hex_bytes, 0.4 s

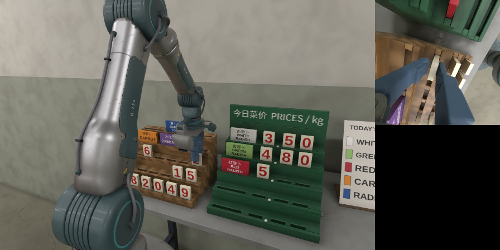R 6 451 840, 3 100 5, -44 6 -90, 20. Base. Camera 593, -2 35 94, 100 6 0

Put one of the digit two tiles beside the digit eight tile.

7FD802809800800800FFF800800800
